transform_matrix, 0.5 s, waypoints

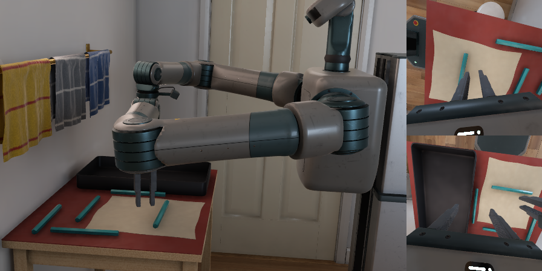R 588 -161 144, 0 -6 -100, -1 100 -6, 94. L 553 27 57, -1 0 -100, 93 38 0, 28. Base. Camera 272 1220 539, 10 -97 -23, -99 -11 3
right matrix: -1.000 -0.010 -0.001 0.588 -0.010 0.998 -0.058 -0.161 0.002 -0.058 -0.998 0.144; gripper: 0.094
left matrix: -0.375 0.927 -0.005 0.553 0.927 0.375 0.003 0.027 0.005 -0.004 -1.000 0.057; gripper: 0.028
base: 0.000 0.000 0.000

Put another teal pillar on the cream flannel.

right matrix: -1.000 -0.017 0.003 0.598 -0.017 0.993 -0.114 -0.156 -0.001 -0.114 -0.993 0.126; gripper: 0.079
left matrix: -0.695 0.719 0.003 0.599 0.719 0.695 0.002 0.062 -0.001 0.004 -1.000 0.057
